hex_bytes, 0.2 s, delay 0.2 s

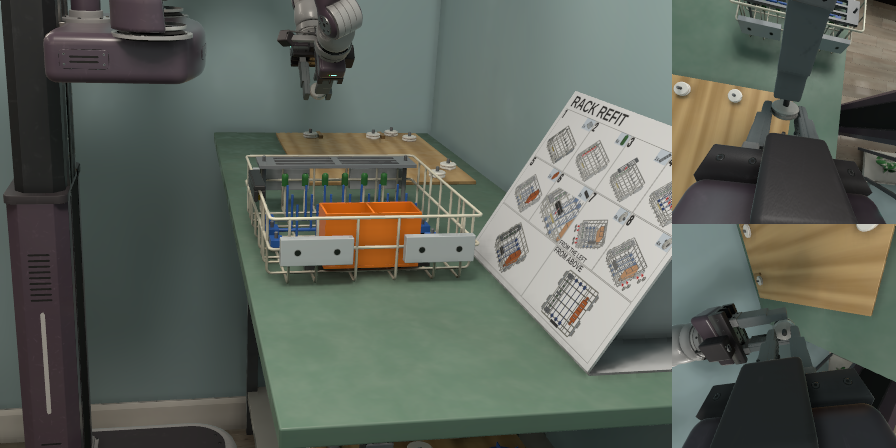R -17 255 1702, -13 64 76, 12 77 -62, 20. L -26 280 1738, 12 78 -62, -98 0 -18, 34. Base. Camera 459, 1 31 95, 100 -4 0

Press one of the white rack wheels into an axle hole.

86B9D86176FC82B7E7CAA9A369697D7FC5CF7E4FFF800800800
